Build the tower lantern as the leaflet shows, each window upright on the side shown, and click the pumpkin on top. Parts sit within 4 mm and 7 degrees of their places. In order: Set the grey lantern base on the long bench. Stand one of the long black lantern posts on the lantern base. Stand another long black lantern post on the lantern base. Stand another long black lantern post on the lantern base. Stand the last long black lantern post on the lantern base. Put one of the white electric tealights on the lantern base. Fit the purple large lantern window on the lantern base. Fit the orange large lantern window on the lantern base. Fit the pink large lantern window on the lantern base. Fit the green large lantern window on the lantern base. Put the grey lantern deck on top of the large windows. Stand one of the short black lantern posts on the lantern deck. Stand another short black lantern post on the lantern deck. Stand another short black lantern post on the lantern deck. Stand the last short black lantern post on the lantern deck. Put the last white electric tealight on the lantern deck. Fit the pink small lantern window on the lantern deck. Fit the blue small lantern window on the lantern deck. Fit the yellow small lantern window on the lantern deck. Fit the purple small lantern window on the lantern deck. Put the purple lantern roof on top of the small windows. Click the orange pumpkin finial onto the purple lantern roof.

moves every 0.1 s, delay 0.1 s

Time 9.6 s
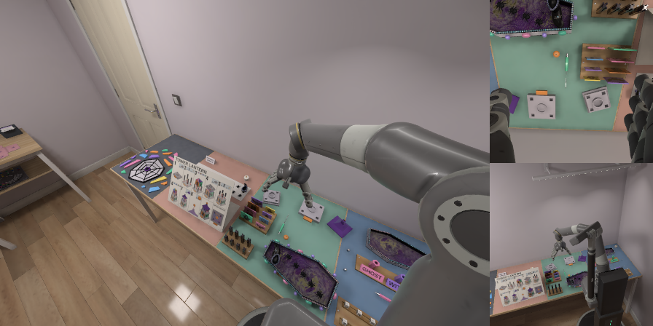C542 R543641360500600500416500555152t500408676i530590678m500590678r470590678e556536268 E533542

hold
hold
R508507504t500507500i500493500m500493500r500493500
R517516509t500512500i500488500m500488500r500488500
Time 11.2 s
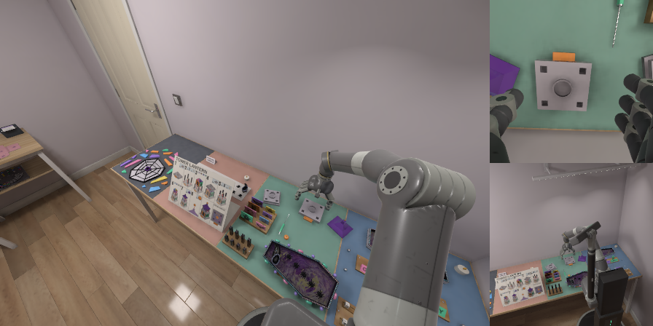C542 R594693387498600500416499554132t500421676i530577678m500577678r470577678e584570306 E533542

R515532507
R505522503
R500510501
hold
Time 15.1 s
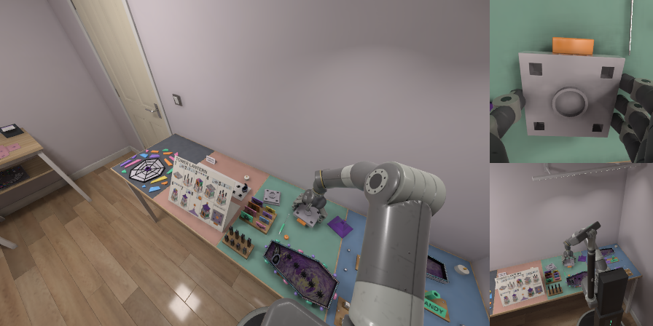C542 R589713381499600501428499569114t500429676i530566678m500566678r470566678e582575310 E533542

R500506500
R500502500
hold
hold
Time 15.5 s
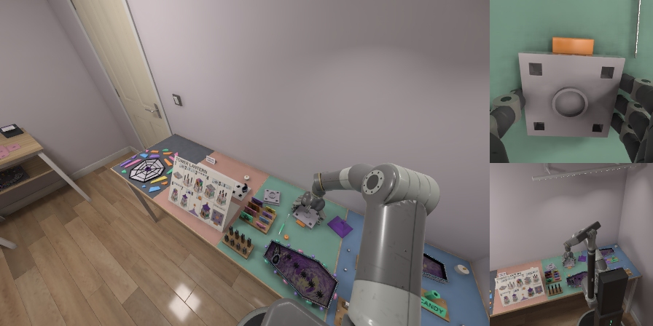C541 R589716381499600501427498569115t500428676i530566678m500566678r470566678e583576311 E533542

R500502499t500515501i500492500m500492500r500492500
R500503499t500501500i500500501m500500501r500500501
R500502499t500499500i500502500m500502500r500502500
Rt500498500i500503500m500503500r500503500
R500501500t500497500i500503500m500503500r500503500
R500499500t500494500i500507500m500507500r500507500
Ri500506500m500506500r500506500
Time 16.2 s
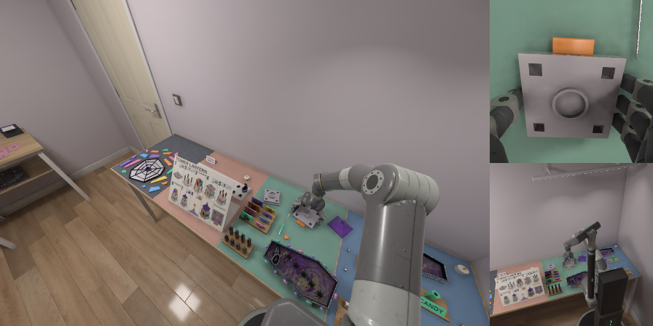C542 R589716381499600501427498569121t500426676i530570678m500570678r470570678e583576311 E533542

R500497499t500497500
R500488500
R500479500t500501500
R500477500
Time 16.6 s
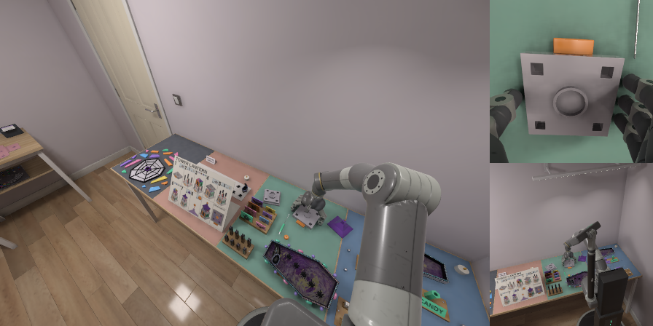C542 R589712381499600501427498569130t500422676i530575678m500575678r470575678e582573309 E533542

R500481500
R500489500
hold
hold
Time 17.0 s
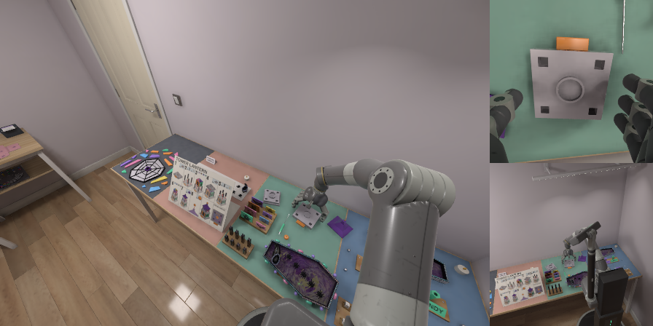C542 R589705381499600501427498569129t500422676i530575678m500575678r470575678e582570307 E533542

hold
Rt500499500i500503500m500501500r500503500
Rt500495501i500516497m500505500r500516497
Rt500490501i500528492m500510500r500528492
Rt500488501i500540483m500513500r500541483
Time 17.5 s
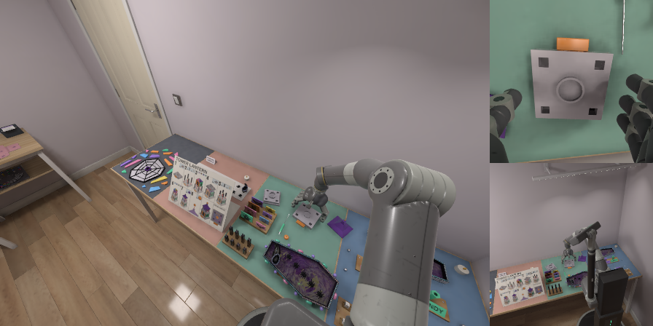C542 R589705381499600501427499569139t500418676i530589676m500580678r470589676e582570307 E533542

Rt500491500i500535482m500511500r500535482
Rt500494499i500523485r500523485
Ri500510492
hold
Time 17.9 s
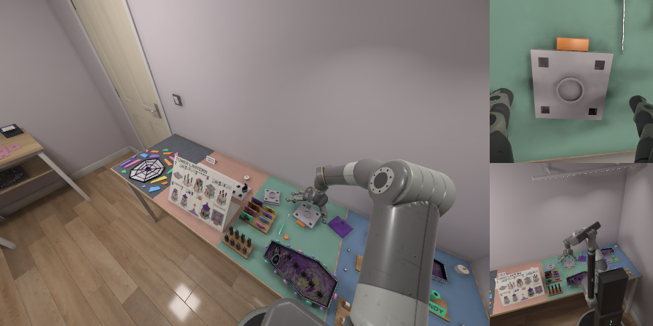C542 R589705381499600501427499569152t500408676i530623658m500591678r470623658e582570307 E533542

hold
R497496499500502500500t500509500m500491500
R493491497500504500500t500512500m500488500
R487489493500506500500t500512500m500489500
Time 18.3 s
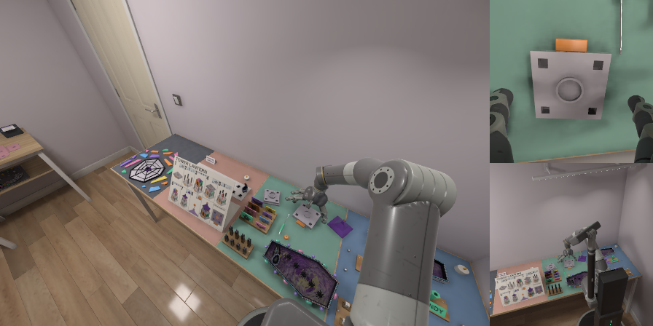C542 R587704380499600501430498571145t500415676i530624657m500583679r470624657e581568306 E533542

R481489489500508500500t500509499m500490499
R476488487500511500500t500508500m500489500
R471488485500514500500t500507500m500489500
R469489483500514500500t500506500m500489500
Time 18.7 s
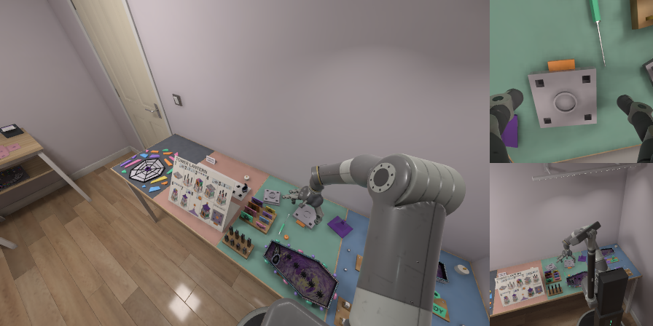C542 R577698375499600502443498582122t500425676i530624657m500570678r470624657e573561303 E533542

R468490482500514501500t500506500m500489500
R468490483500515501500t500507500m500489500
R468490483500515500500t500508500m500489500
R468491482500515500500t500508500m500489500
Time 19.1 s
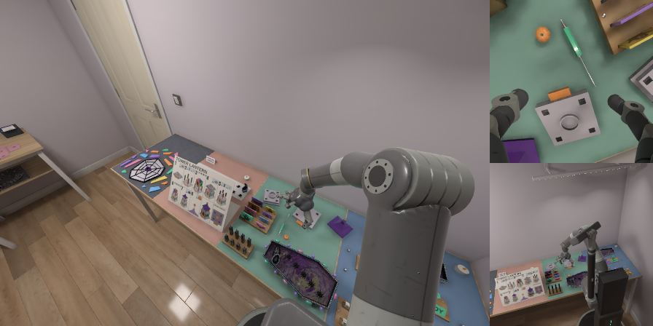C542 R563694367499600503463497593102t500432676i530624657m500557678r470624657e564553297 E533542

R467491482500515500500t500509500m500488500
R468491483500515500500t500509500m500488500
R468492483500514500500t500509500m500488500
R468492483500514501500t500509500m500488500
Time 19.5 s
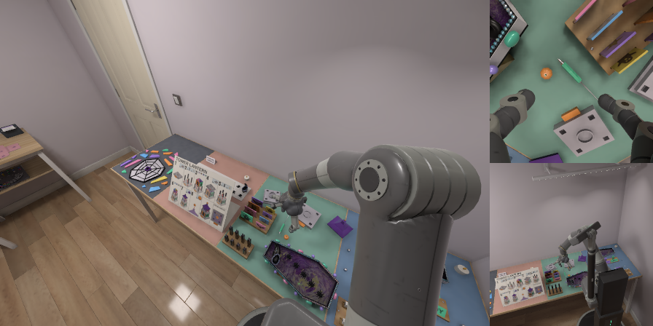C542 R548690359500600504486496599079t500441676i530624657m500543678r470624657e554547291 E533542

R468492483500515501500t500509500m500488500
R467492482500515500500t500509500m500487500
R467493482500515500500t500511500m500487500
R467493482500515500500t500512500m500494500
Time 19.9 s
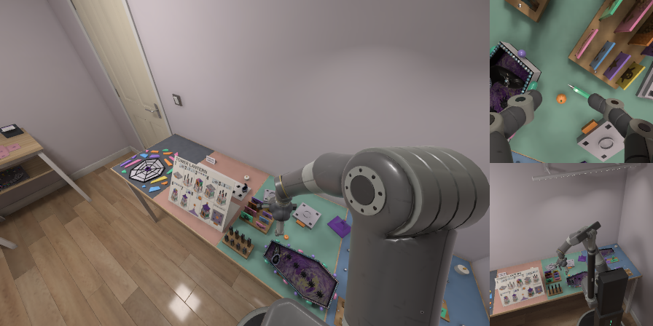C542 R534687351500600504509496599055t500451676i530624657m500529678r470624657e546543285 E533542

R467494483500515500500t500512500m500494500
R467495483500515500500t500512500
R467496483500515500500t500513500
R468498483500515500500t500513499
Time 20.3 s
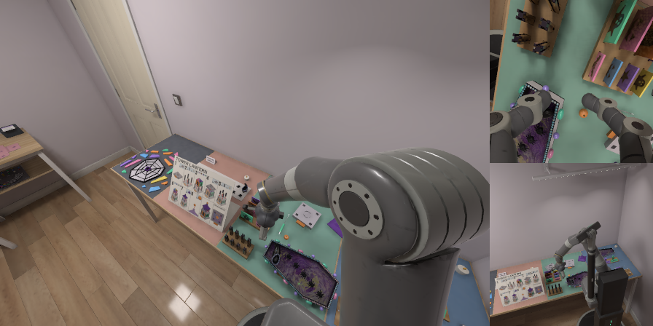C542 R519685343502600504533495594036t500464677i530624657m500523678r470624657e538541279 E533542

R469499483500514500500t500504499i500500501m500495499r500500501
R473503485500512500500t500510497i500498503m500483494r500497503
R478506488500510500500t500502499i500500501m500497499r500500501
R485510492500507500500t500511497i500497503m500488495r500496504
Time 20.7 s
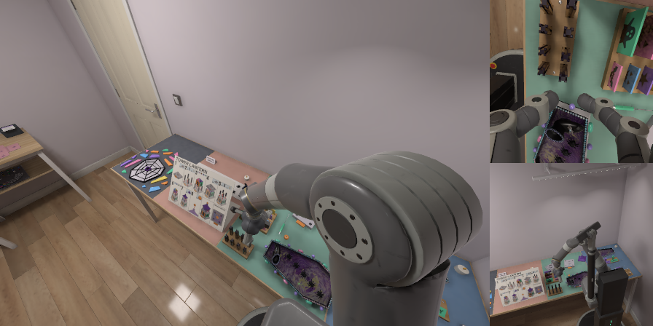C541 R507686337503600504550495586016t500474675i530624658m500513675r470623658e531541276 E533542

R491512495500504500500t500502501i500501499m500510503r500501499
R496511498t500501501r500501499
R499508500
R500504500
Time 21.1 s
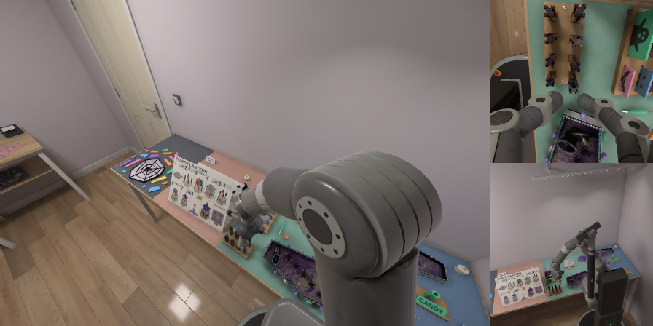C542 R504690336503600504553495584022t500476675i530623658m500521678r470624658e528543279 E533542

hold
hold
hold
R501501503500501501500
R502503505
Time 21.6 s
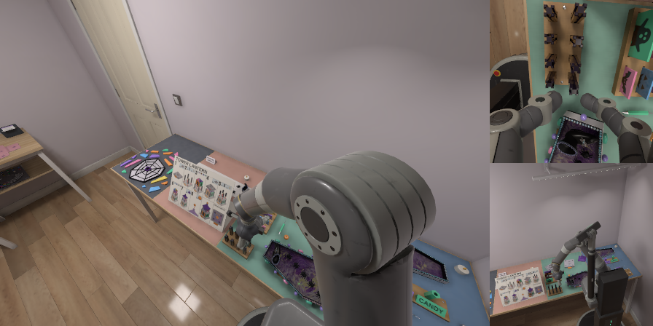C542 R504691336503600504553495584024t500476675i530623658m500523678r470624657e528543280 E533542

R502510504
R501516501t500503500m500496500
R500517499t500504500m500495500
R500514499m500495500
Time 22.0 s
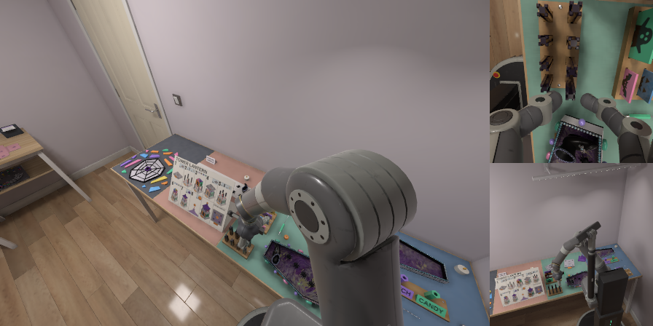C542 R505696337502600504554495584021t500476675i530623658m500521678r470624657e527546284 E533542

R500508500501500500500t500504500m500495500
R500503500t500504500m500495500
Rt500504500m500495500
R501501500t500504500m500498500
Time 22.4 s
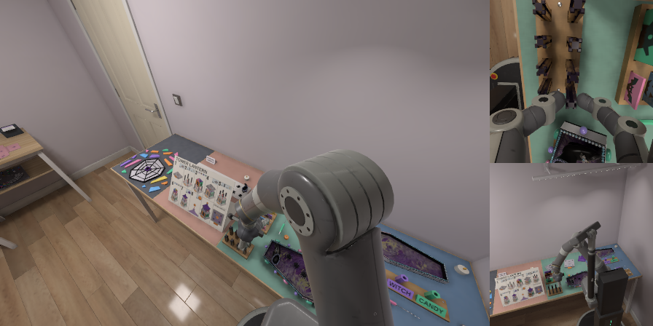C542 R505699337502600505554495584012t500481676i530623658m500516678r470624657e526547285 E533542

Rt500502499i500501499m500494497r500499501
R500498500t500506497i500497502m500487494r500493506
R500488500t500510496i500493506m500482492
R501477500t500510496i500491507r500492506
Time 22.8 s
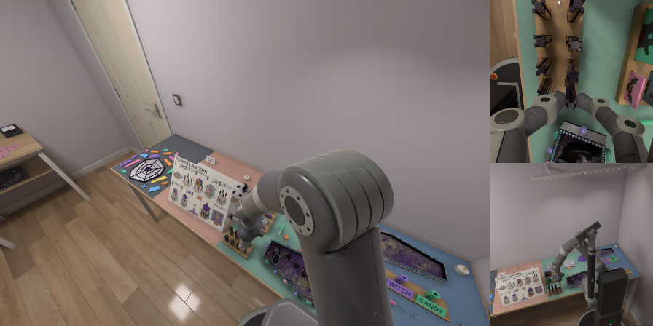C542 R505698337502600505554495584009t500482675i530620661m500514677r470621660e526546284 E533542

R508464502500501500500t500510496i500493505r500492506
R517456505i500494504r500492506
R531460511500502500500i500493505r500492505
R544469516499503500500i500492505r500492505
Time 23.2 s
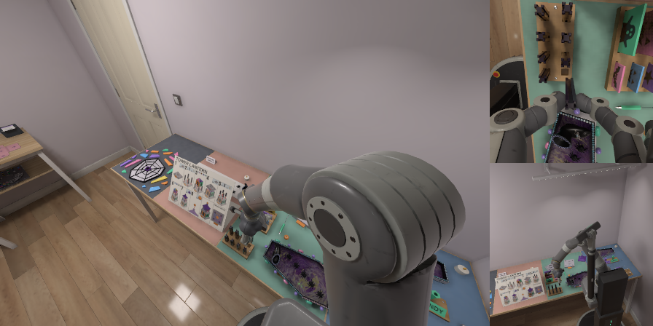C541 R510682339502600505555494583008t500482675i530611668m500513677r470612667e535539273 E533542

R552480519499504500500r500492505
R555489520499504499500i500498501r500492505
R556495520500503499500i500498501r500492505
R556499520500503500500t500510496i500497501r500494503
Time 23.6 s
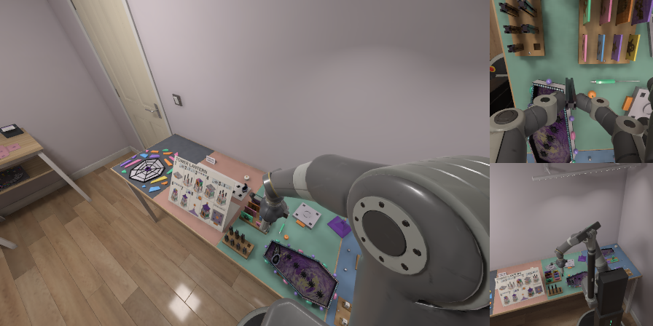C541 R533674347503600504560495580008t500482675i530604672m500513677r470603673e543538273 E533542

R557502521500504500500
R557505520500504499500i500497502
R556508520500504499500i500495502r500498501
R556510520501504499500
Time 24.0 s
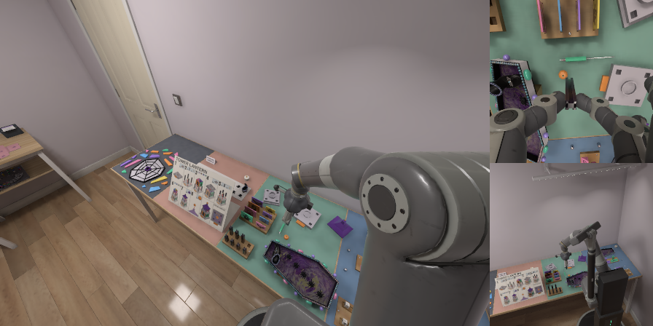C542 R558675356503600504564495577008t500482675i530601674m500514677r470598675e550541282 E533542

R555514519501503500500i500498501r500497501
R552519518501503500500i500497501
R543526515500503499500
R531530511500502499500
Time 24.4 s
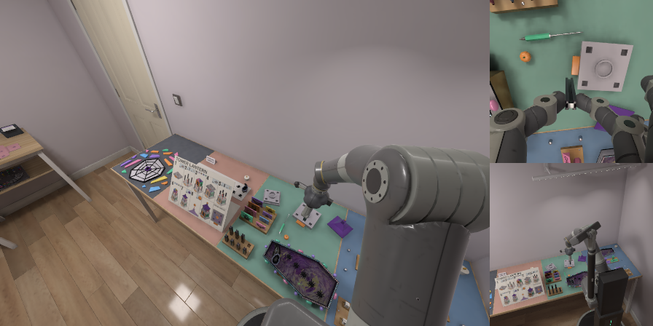C542 R582683365503600504568495573008t500482675i530596676m500514677r470595676e559549293 E533542

R516526506
R505519502
R500510500
hold
